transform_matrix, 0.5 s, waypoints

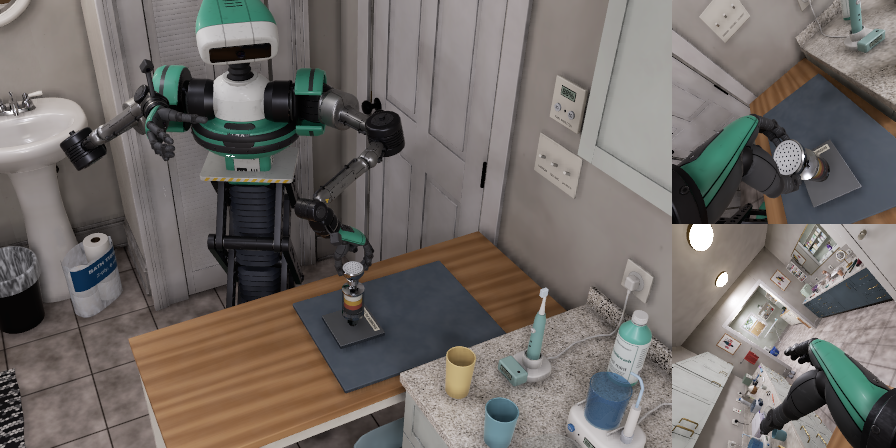R 526 -22 624, 43 90 0, 90 -43 -3, 96, tips 15 -12 123, 21 106 124, 4 106 125, -13 107 122, -28 104 102. L 477 347 220, 1 0 -100, 48 -87 1, 51, tips 17 -13 124, 24 -79 126, 6 -79 125, -11 -43 56, -22 -42 50. Base. Camera 1957 417 1390, -82 -6 -57, -7 100 -1
right matrix: 0.030 0.903 0.429 0.526 -0.016 -0.428 0.903 -0.022 0.999 -0.034 0.001 0.624; gripper: 0.096; thumb: 0.015 -0.012 0.123; index: 0.021 0.106 0.124; middle: 0.004 0.106 0.125; ring: -0.013 0.107 0.122; little: -0.028 0.104 0.102
left matrix: 0.875 0.484 0.014 0.477 0.484 -0.875 -0.002 0.347 0.011 0.009 -1.000 0.220; gripper: 0.051; thumb: 0.017 -0.013 0.124; index: 0.024 -0.079 0.126; middle: 0.006 -0.079 0.125; ring: -0.011 -0.043 0.056; little: -0.022 -0.042 0.050
base: 0.000 0.000 0.000

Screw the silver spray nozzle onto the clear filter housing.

right matrix: 0.028 0.903 0.429 0.526 -0.016 -0.429 0.903 -0.022 0.999 -0.033 0.002 0.625
left matrix: 0.874 0.485 0.015 0.476 0.485 -0.875 -0.003 0.347 0.012 0.010 -1.000 0.213; gripper: 0.036; thumb: 0.016 -0.036 0.120; index: 0.023 -0.068 0.124; middle: 0.006 -0.067 0.122; little: -0.022 -0.041 0.051
base: 0.000 0.000 -0.001
